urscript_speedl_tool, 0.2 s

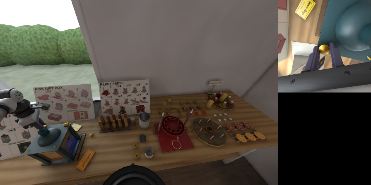R -547 482 287, 0 100 -1, 59 0 -80, 24. Base. Head -7 39. Camera 677, 0 63 78, 100 0 0

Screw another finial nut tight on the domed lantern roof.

speedl(in_tool([0.003, 0.001, 0.000, 0.00, 0.01, 2.04]), a=5)
rq_move(213)
set_base([0.000, 0.000, 0.00])
set_head([0.00, 0.00])
